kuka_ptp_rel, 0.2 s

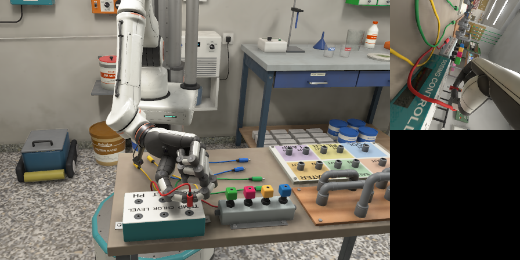R joints -6 38 108 -41 -66 -26, 763 242 92, 91 24 -34, -23 97 9, 0, tips 24 52 154, 26 78 156, 9 64 89, -14 61 79, -31 59 72. Torso joints 527. Base. Camera 1348 288 547, -90 -7 -43, -9 100 3

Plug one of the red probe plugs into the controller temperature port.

PTP_REL {A1 0.05, A2 0.54, A3 -0.37, A4 -0.18, A5 0.02, A6 0.39}
